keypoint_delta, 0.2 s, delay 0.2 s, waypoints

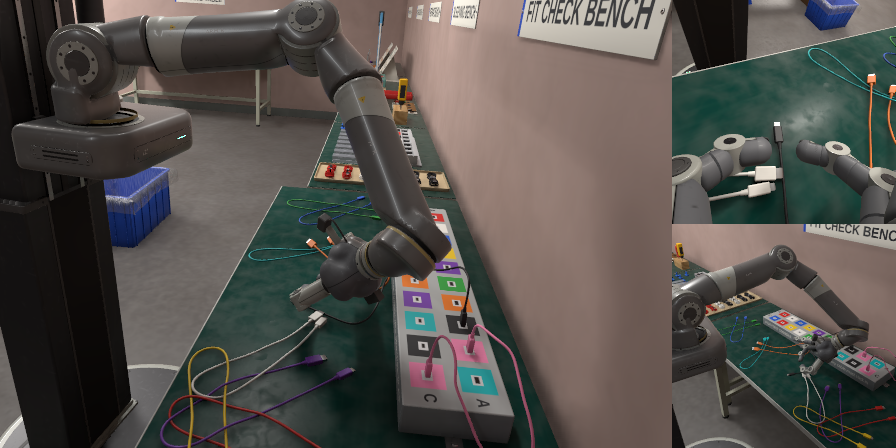R -14 468 802, -51 62 60, 63 -20 75, 22, tips 0 -24 158, 30 125 157, 0 22 160, -30 122 160. Base. Camera 1280, 2 39 92, 100 -6 0

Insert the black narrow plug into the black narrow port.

R502528502488484504497486509t500500500i500499500m500500499r500504496 B500500501
